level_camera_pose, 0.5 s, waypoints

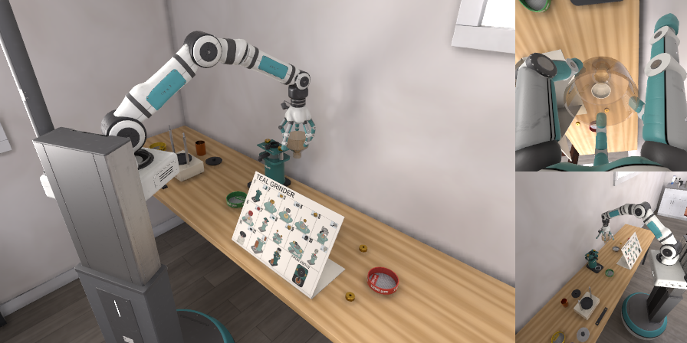R 140 647 1347, 0 100 0, 92 0 -39, 88, tips 0 -51 146, 97 -32 142, 31 42 146, -30 42 147, -89 -29 145. Base. Camera 983, -2 51 86, 100 4 0
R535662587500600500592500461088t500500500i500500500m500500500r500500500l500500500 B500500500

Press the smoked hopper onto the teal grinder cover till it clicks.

R535662587500600500592500461074t500524494i502499498m487481495r512482496 B548607499
